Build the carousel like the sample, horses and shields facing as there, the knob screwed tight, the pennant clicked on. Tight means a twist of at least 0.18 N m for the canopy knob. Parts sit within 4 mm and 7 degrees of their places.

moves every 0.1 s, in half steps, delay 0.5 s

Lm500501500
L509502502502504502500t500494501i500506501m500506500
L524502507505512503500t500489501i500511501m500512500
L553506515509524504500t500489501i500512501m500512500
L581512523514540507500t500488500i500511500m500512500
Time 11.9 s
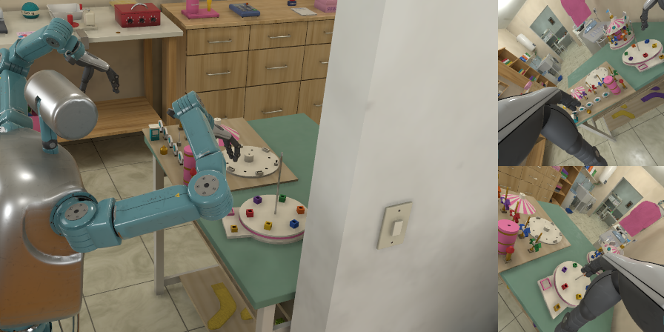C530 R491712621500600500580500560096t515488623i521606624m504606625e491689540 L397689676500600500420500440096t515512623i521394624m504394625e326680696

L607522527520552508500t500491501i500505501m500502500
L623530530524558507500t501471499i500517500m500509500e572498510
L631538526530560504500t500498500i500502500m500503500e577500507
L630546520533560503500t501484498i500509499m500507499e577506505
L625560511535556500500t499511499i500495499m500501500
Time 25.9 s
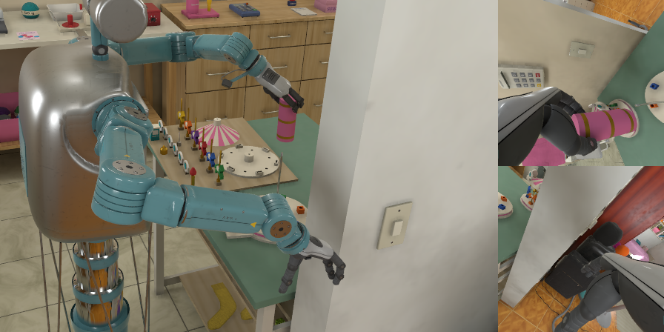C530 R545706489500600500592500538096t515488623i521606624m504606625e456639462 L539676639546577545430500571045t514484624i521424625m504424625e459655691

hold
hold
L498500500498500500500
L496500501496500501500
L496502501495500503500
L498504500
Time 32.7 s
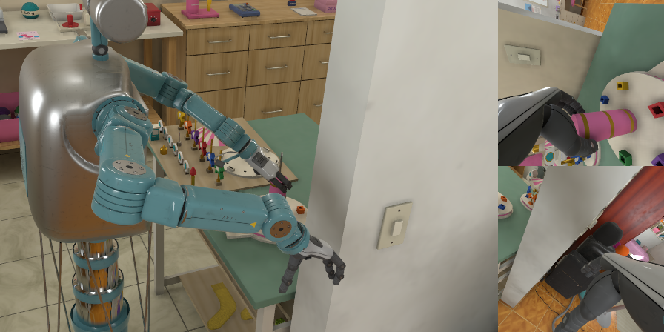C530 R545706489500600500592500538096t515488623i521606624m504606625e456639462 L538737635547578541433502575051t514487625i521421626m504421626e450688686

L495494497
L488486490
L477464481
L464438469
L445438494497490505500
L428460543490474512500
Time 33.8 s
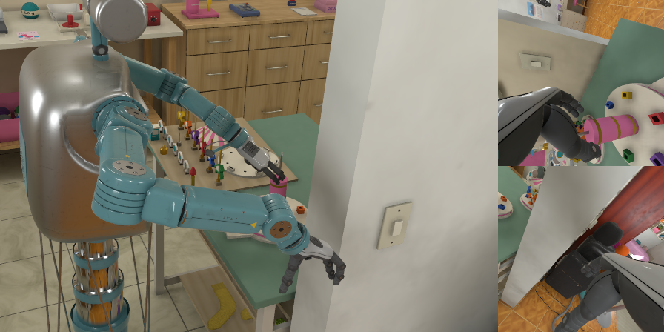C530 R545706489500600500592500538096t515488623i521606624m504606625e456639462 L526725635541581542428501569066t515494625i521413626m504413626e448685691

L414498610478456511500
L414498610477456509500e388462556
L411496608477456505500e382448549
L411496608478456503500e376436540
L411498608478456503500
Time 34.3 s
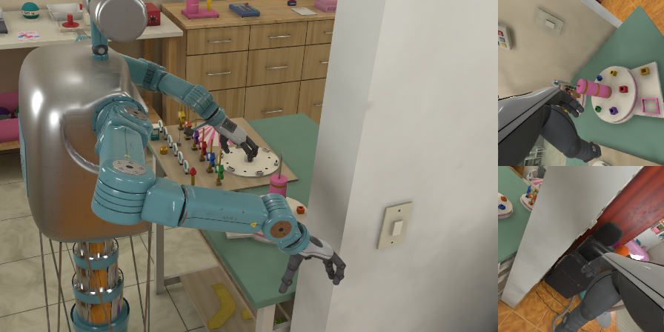C530 R545706489500600500592500538096t515488623i521606624m504606625e456639462 L503724662516592537407501537066t515494625i521413626m504413626e426683709

L413502606476456501500
L415508603477458499500
L423522593481464498500
L436538578485470497500
L450558560487476497500
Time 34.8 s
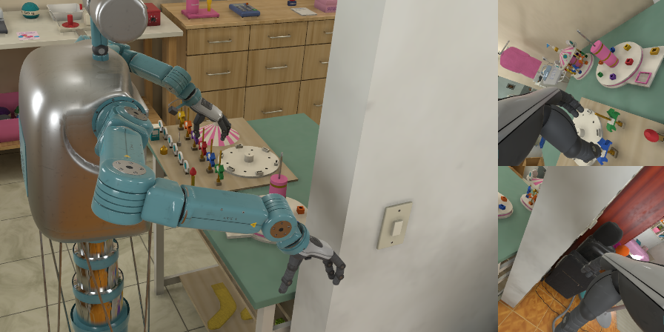C530 R545706489500600500592500538096t515488623i521606624m504606625e456639462 L480723689500598520400501498066t515494625i521413626m504413626e395670720

L463574545491482498500
L474584530494488499500
L484588518496492499500
L492574508
L498554502
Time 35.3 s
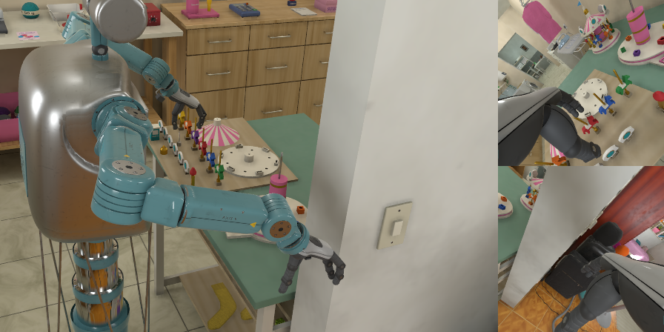C530 R545706489500600500592500538096t515488623i521606624m504606625e456639462 L461731710499600503405500468066t515494625i521413626m504413626e374653719

L500530502
L500512502
hold
hold
hold
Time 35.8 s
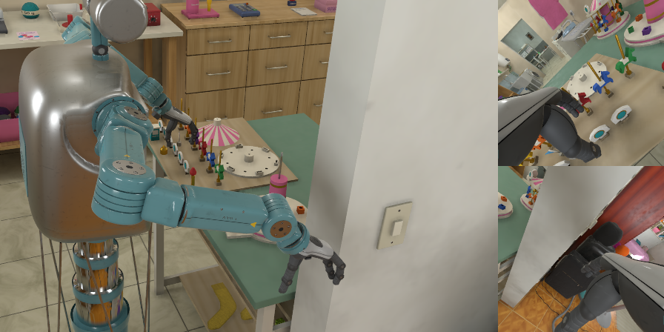C530 R545706489500600500592500538096t515488623i521606624m504606625e456639462 L457750715500600499407499462066t515494625i521413626m504413626e376660719

Lt500497500i500503500m500503500
Lt500491500i500508500m500509500
Lt500488500i500511500m500512500
Lt500489500i500512500m500512500
Lt500490500i500512500m500513500
Lt500490500i500512500m500511500
Lt500490500i500506500m500506500
Lt500501500i500501500
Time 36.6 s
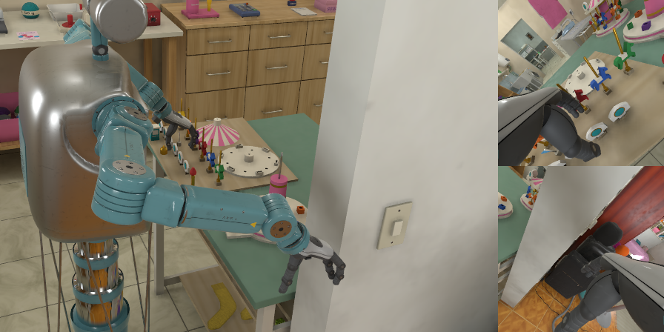C530 R545706489500600500592500538096t515488623i521606624m504606625e456639462 L457752715500600500407500462057t515489625i521418626m504418626e377661719

Lt501495499i500505499m500504499
Lt500497500i500503500m500502500
Lt500494499i500504499m500502499
Lt501488497i500507498m500504499
Lt500498500i500501500m500501500
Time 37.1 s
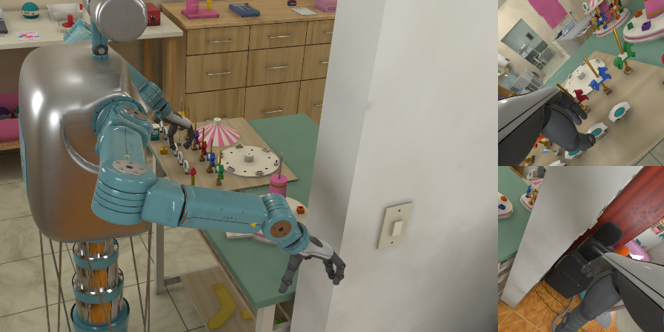C530 R545706489500600500592500538096t515488623i521606624m504606625e456639462 L457752715500600500407500462026t515474625i521433626m504434626e377661719

Lt500502501i500498501m500499501
Lm500497501
Lm500498500
Lt500501500i500499500
hold
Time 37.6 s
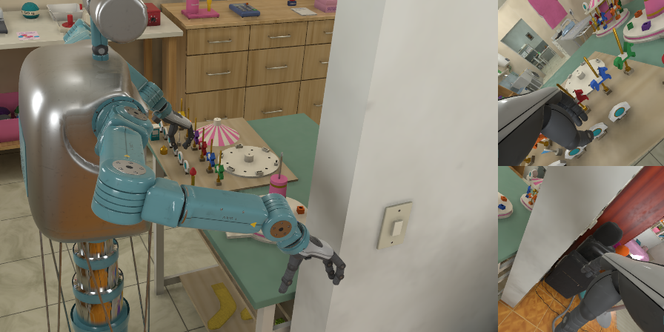C530 R545706489500600500592500538096t515488623i521606624m504606625e456639462 L457752715500600500407500462013t516467623i521440624m504438625e377661719

L500502498
L502510498
L502518500500498502500
L502528500
L500534500
L500530498
L500522500
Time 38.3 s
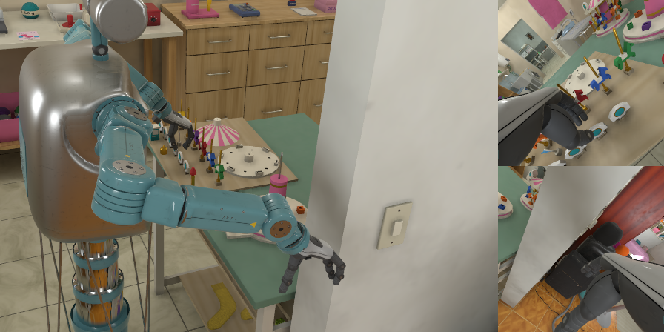C530 R545706489500600500592500538096t515488623i521606624m504606625e456639462 L457752715500600500407500462020t515471624i521436625m504436625e377661719

hold
hold
L500500500
hold
Lt500499500i500501500
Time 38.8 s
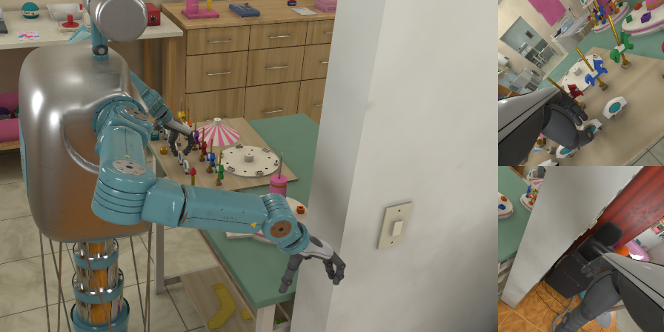C530 R545706489500600500592500538096t515488623i521606624m504606625e456639462 L458758715499600500408499461020t515471624i521436625m504436625e379666719

Lt500495500i500505500m500505500
hold
Lt500495500i500505500m500505500
Lt500496500i500505500m500505500
Lt500496500i500505500m500505500
Lt500496500i500506500m500505500
Lt500495500i500506500m500505500
Lt500499499i500502499m500501499
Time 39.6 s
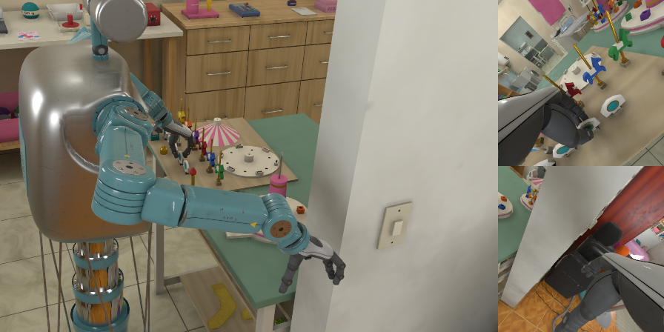C530 R545706489500600500592500538096t515488623i521606624m504606625e456639462 L458760715499600500408499461012t515467624i521440625m504440625e379667719

Lt500493498i500504498m500501499
Lt501487495i499507496m500503498
Lt501484494i499509496m500504498
Lt501486495
L500492500t501486495i499510496m501505498
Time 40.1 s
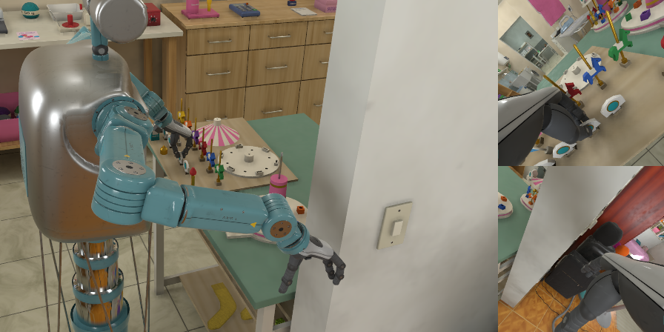C530 R545706489500600500592500538096t515488623i521606624m504606625e456639462 L458760715499600500408499461004t515464625i521445626m504445626e379667719

L500480500
L500454500
L502428502
L512406499502496500500
L523396495500492500500
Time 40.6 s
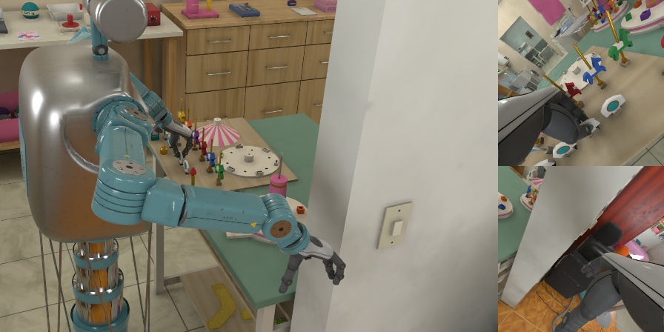C530 R545706489500600500592500538096t515488623i521606624m504606625e456639462 L458760715499600500408499461001t515462624i521446625m504445625e379667719

L543396490500488500500
L562404486500482500500
L586424481500474500500
L605448476500466500500e604570507
L617478474500462500500e633580497
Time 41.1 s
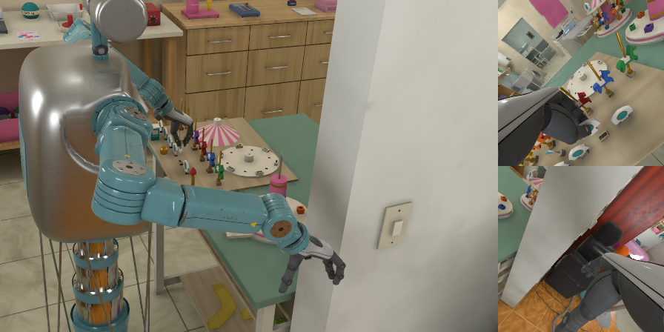C530 R545706489500600500592500538096t515488623i521606624m504606625e456639462 L459743715499600501409500459001t515462624i520446625m505445625e376657719

L619506475502462500500e640576483
L601536477502468500500
L576556483502476498500
L551574489500484498500
L532584495502488500500
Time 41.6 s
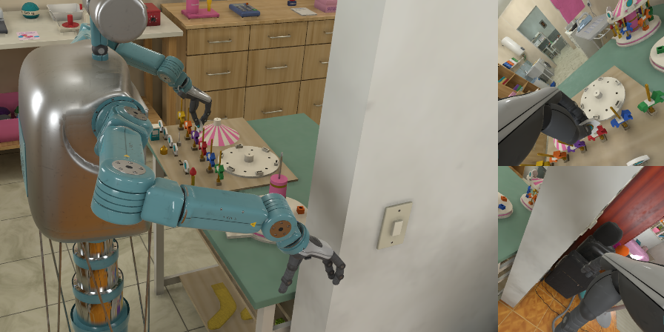C530 R545706489500600500592500538096t515488623i521606624m504606625e456639462 L480723710499600500420499441001t515462624i520446625m505445625e395669721

L520588498502492500500
L510586498
L504572499
L500552500
L500528500
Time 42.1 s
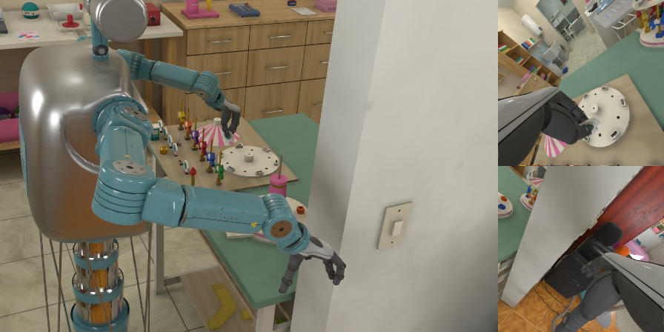C530 R545706489500600500592500538096t515488623i521606624m504606625e456639462 L500733705500600499434499425001t515462624i520446625m505445625e415681714

hold
hold
hold
hold
L500500500
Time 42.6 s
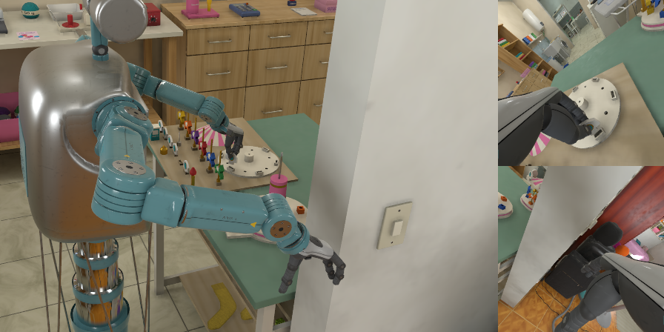C530 R545706489500600500592500538096t515488623i521606624m504606625e456639462 L503753705500600500437500422001t515462624i520446625m505445625e419690708

L502502498504498501500
L502502498509498502500t502487495m500506497
L502506498e510498498
L500508500
L500512500
L500512500
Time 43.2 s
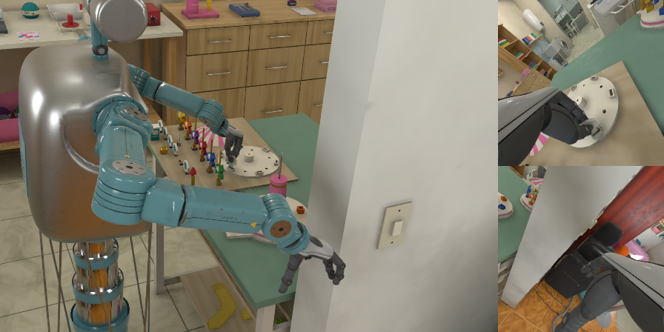C530 R545706489500600500592500538096t515488623i521606624m504606625e456639462 L503754705500600501437501422001t515462624i520446625m505445625e419691707

L500512500
L498512500
L500510500
L500510500
hold
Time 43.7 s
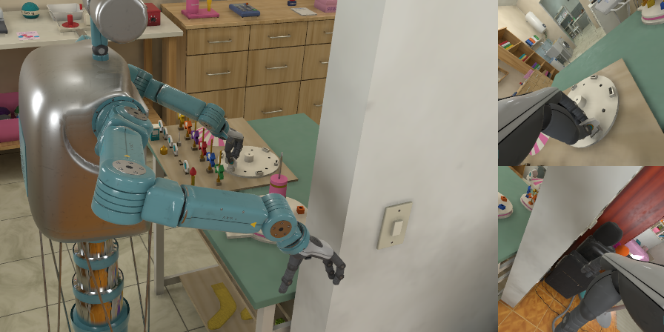C530 R545706489500600500592500538096t515488623i521606624m504606625e456639462 L503756705499600504438503422001t516462624i520446625m504446625e420691707

hold
L500500500
hold
hold
hold
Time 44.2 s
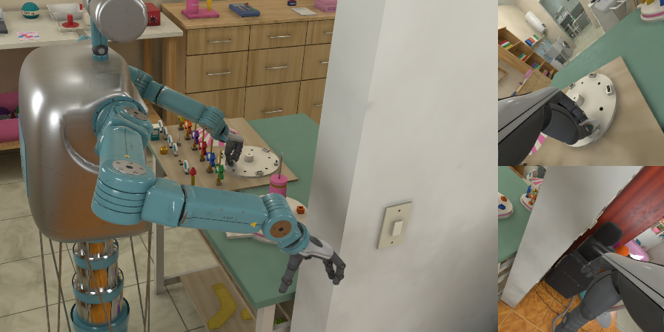C530 R545706489500600500592500538096t515488623i521606624m504606625e456639462 L503758705499600504438503422001t516462624i520446625m504446625e420692706

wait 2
Lt501493498i500506498m500503499
Lt500499500i500501500m500501500
Lt500501500i500499500m500499500
Lt500501500i500498500m500498500
Lt500502500i500498500m500497500
Lt500502500i500497500m500497500
Lt500506500i500493500m500494500
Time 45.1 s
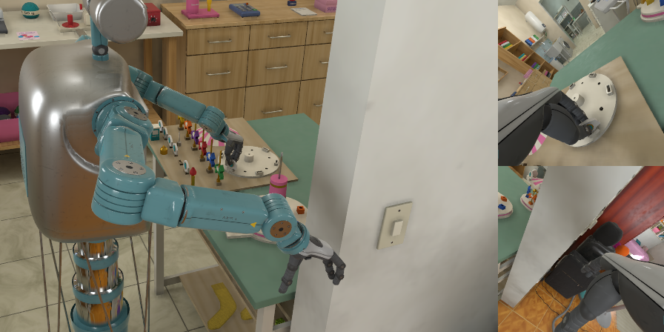C530 R545706489500600500592500538096t515488623i521606624m504606625e456639462 L503758705499600504438503422002t516462624i521446625m504446625e420692706

Lt500504500m500494500
Lt500503500
hold
L500494500t500501500
L500480500
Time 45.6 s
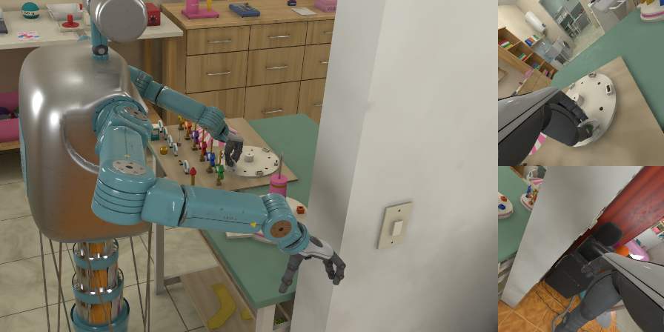C530 R545706489500600500592500538096t515488623i521606624m504606625e456639462 L503758705499600504438502422010t515466624i521441626m504441625e420692706

L497456497500502500500
L492426492500510500500
L479408478498528500500
L460408460498556500500
L446416442498578500500
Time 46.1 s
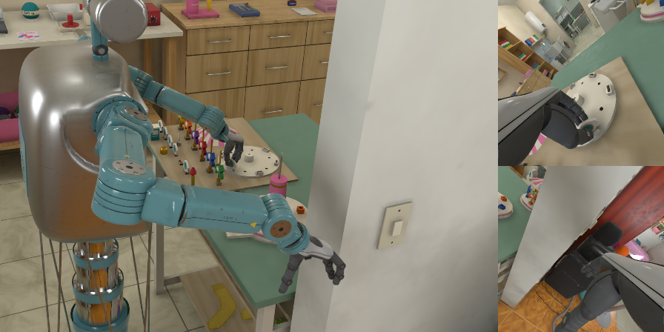C530 R545706489500600500592500538096t515488623i521606624m504606625e456639462 L503757705499600504438503422018t515469624i521437626m504437625e420691707

L436424434498588500500e419426543
L433430431496590501500
L435436430497592503500
L435448430497592503500
L438466432497592503500
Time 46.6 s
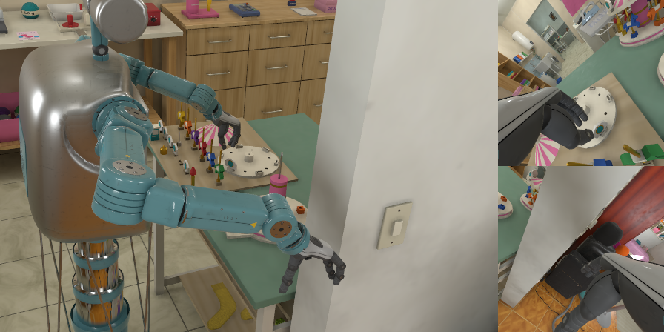C530 R545706489500600500592500538096t515488623i521606624m504606625e456639462 L496735697501600504414502448018t515469624i521437626m504437625e409680716

L443496437497584503500
L454536449496568501500
L467568464496548501500
L481584480498528502500
L492580490498514502500
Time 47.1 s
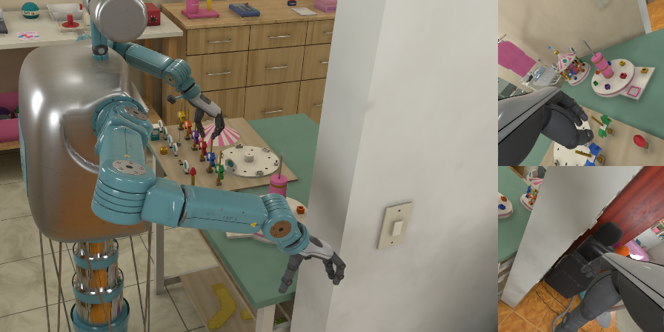C530 R545706489500600500592500538096t515488623i521606624m504606625e456639462 L479721679501600502403500526018t515469624i521437626m504437625e393665721

L497562495
L500538498
L498516500
hold
hold
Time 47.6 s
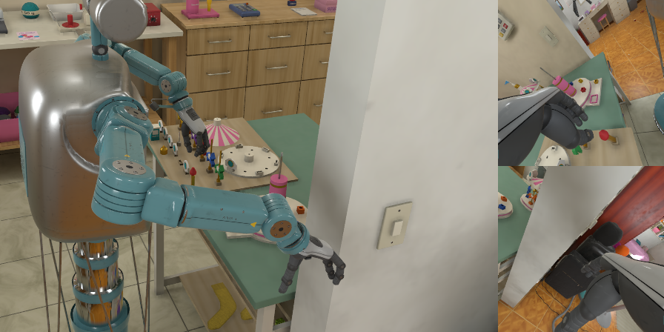C530 R545706489500600500592500538096t515488623i521606624m504606625e456639462 L471736671500600500421500561018t515469624i521437626m504437625e393669720

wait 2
L502510502t500505500i500495500m500495500
L502520502502502498500t500507500i500493500m500493500
L502534500
L500540500t500504500
L500536500
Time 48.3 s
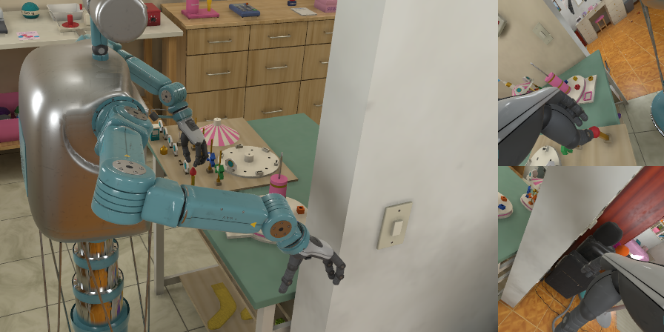C530 R545706489500600500592500538096t515488623i521606624m504606625e456639462 L471741671500600499421500561018t515469624i521437626m504437625e393671720

L500526502
L500514500
hold
hold
L500500500
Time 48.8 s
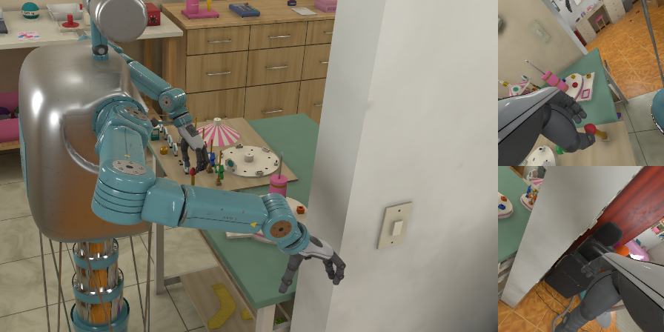C530 R545706489500600500592500538096t515488623i521606624m504606625e456639462 L472748671501600500421501562031t515476624i521430626m504430625e395674719

hold
Lt500494500i500506500m500505500
hold
Li500506500m500505500
Lt500496500i500506500m500505500
Lt500496500i500506500m500505500
Li500507500m500505500
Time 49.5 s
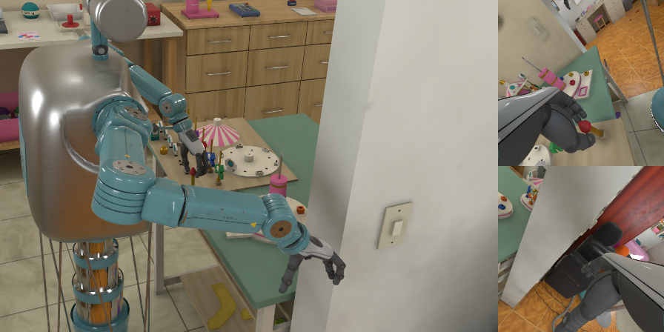C530 R545706489500600500592500538096t515488623i521606624m504606625e456639462 L472751671501600500421501562031t515476624i521431626m504431625e395675719

Lt500501500i500501499m500505500
Lm500505500
Lt500498500i500502499m500501500
Lt501490498i500508499m500500499
Lt501485496i500511497m500501498
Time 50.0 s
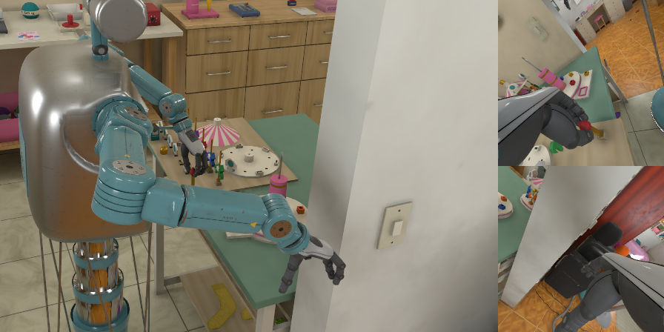C530 R545706489500600500592500538096t515488623i521606624m504606625e456639462 L472750671501600500421501562017t515470625i521438626m504439625e395675719

Lm500503498
L500492500m500504499
L500478500i499510497
L511466485e511490504
L529464457500504500500e539504499
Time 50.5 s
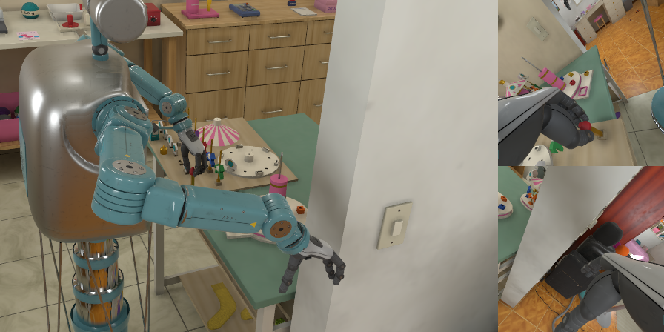C530 R545706489500600500592500538096t515488623i521606624m504606625e456639462 L472750671501600500421501562015t515470625i521440626m504440625e395675719

L550470423500508502500e569530489
L567480399500510502500t502486496i499511496e596550472
L577488386500510500500e611556457
L580492382500510500500i499512496e617550445
L580492380500512500500t503485496m500504498
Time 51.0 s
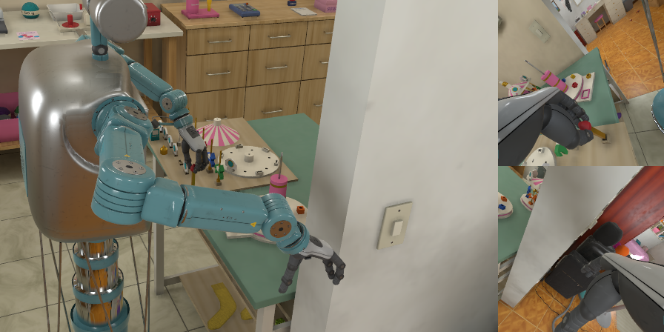C530 R545706489500600500592500538096t515488623i521606624m504606625e456639462 L474745667501600500422501562014t514470624i522440626m504441625e398674719

L578490380500512498500t503483495i499513495
L573494387500510498500i498514495
L566500399500510498500
L549510425
L523524464500504500500
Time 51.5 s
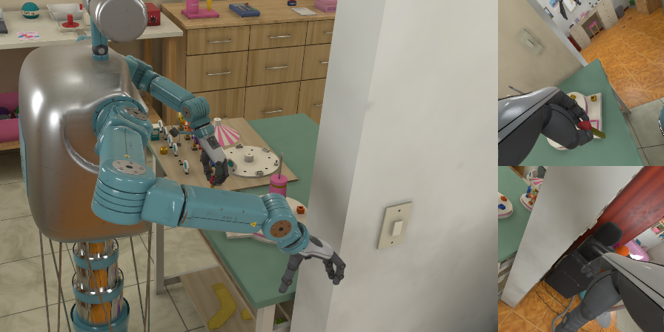C530 R545706489500600500592500538096t515488623i521606624m504606625e456639462 L491742642500600500427500569014t514470624i522440626m504441625e420685711

L504526491
hold
hold
hold
hold
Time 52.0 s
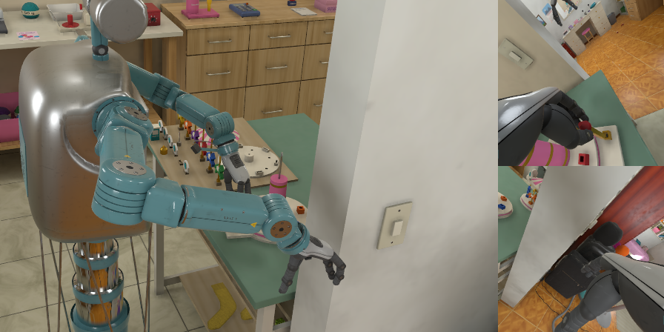C530 R545706489500600500592500538096t515488623i521606624m504606625e456639462 L507742617500600500433500574014t515470624i521440626m504442625e444691691

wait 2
L502502500498500498500
L504504499495498497500
L502508502
L500510500498500498500
L500510500
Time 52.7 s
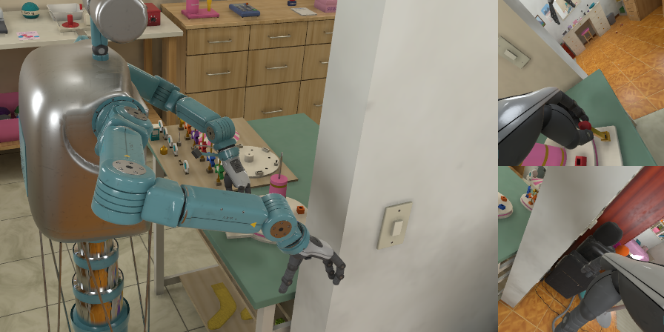C530 R545706489500600500592500538096t515488623i521606624m504606625e456639462 L507745617500600500433500575014t515470624i521440626m504442625e444692689

L500510500
L500510500
L500512500
L500512500
L500510500
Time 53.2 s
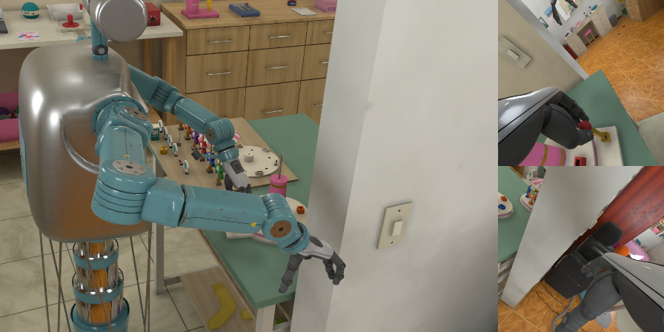C530 R545706489500600500592500538096t515488623i521606624m504606625e456639462 L507746617502600498433503574014t515470624i521440626m504442625e443693689

L500510500
L500510500
L500500500
hold
hold
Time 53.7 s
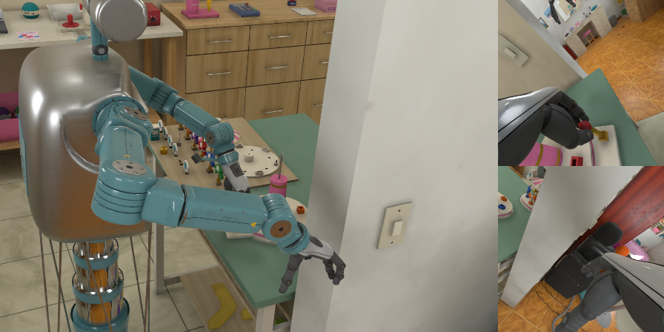C530 R545706489500600500592500538096t515488623i521606624m504606625e456639462 L507749617502600498433503574014t515470624i521440626m504442625e442695689

hold
hold
hold
Lt501484496m501502500
Lt501492498i500507498m500501500
